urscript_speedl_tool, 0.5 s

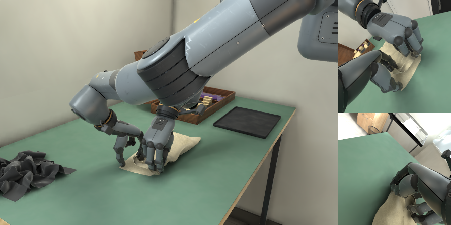R -9 421 715, -1 100 0, -46 -1 -89, 0, tips 19 48 120, 24 56 124, 6 55 124, -14 43 56. L -94 425 759, 7 100 4, -77 8 -63, 45, tips 17 -16 124, 26 -77 125, 6 -77 125, -13 -40 66. Base. Camera 1224, 1 34 94, 100 -4 0

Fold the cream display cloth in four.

speedl(in_tool([0.000, 0.000, 0.000, 0.00, 0.00, 0.00]), a=5) # right
rq_move(255) # right
set_thumb([0.000, 0.000, 0.000]) # right
set_index([0.000, 0.000, 0.000]) # right
set_middle([0.000, 0.000, 0.000]) # right
set_ring([0.000, 0.000, 0.000]) # right
speedl(in_tool([0.000, 0.000, 0.000, 0.00, 0.00, 0.00]), a=5) # left
rq_move(141) # left
set_thumb([0.001, -0.005, 0.000]) # left
set_index([0.000, 0.003, 0.000]) # left
set_middle([0.000, 0.000, 0.000]) # left
set_ring([0.000, 0.000, 0.000]) # left
set_base([0.000, 0.000, 0.000])
